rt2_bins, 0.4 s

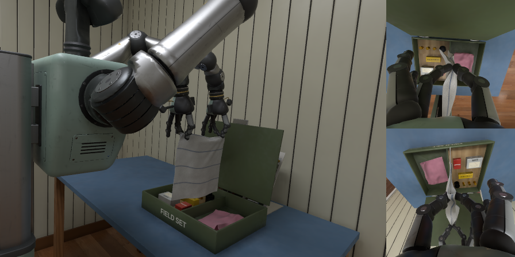R 428 -38 1142, 24 0 -97, 1 100 0, 0, tips 0 -6 146, 23 78 146, 0 9 148, -23 78 145. L 616 -43 1142, 24 -1 -97, -1 -100 1, 0, tips 0 13 146, 23 -78 145, 0 -4 146, -23 -77 145. Base. Camera -182 -705 1266, 69 71 -11, 72 -69 7

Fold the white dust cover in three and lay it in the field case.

0 128 128 128 128 128 128 255 128 128 128 128 128 128 128 128 128 128 128 128 128 128 128 128 128 128 255 128 128 128 128 128 128 128 128 128 128 128 128 130 53 127
